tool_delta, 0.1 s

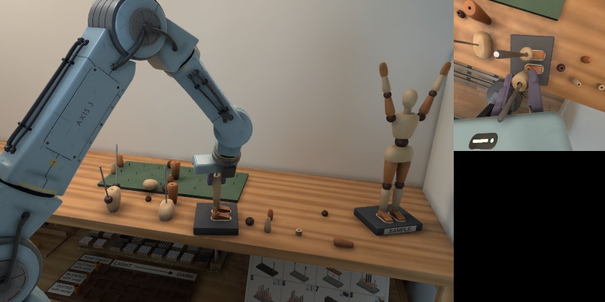R -7 405 895, -13 88 45, 96 0 27, 24. Camera 541, 1 34 94, 100 -2 0

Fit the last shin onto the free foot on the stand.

R486499524500500500490
